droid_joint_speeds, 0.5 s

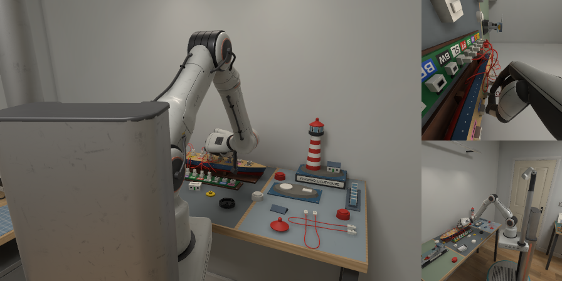R joints 22 43 103 92 63 139, 783 -86 80, 82 -8 -57, 23 95 19, 0, tips 22 53 155, 26 80 157, 9 64 88, -14 62 79, -32 59 72. Torso joints 554. Base. Camera -491 -192 534, 95 11 -29, 11 -99 -2

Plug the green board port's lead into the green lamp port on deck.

[-0.02, -0.05, 0.02, -0.01, -0.10, -0.05, 1.00, 0.000, 0.000, 0.000, 0.000, 0.000, 0.000, 0.000, 0.000, 0.000, 0.000, 0.000, 0.000, 0.000, 0.000, 0.000, 0.000, 0.000, 0.000, 0.000]
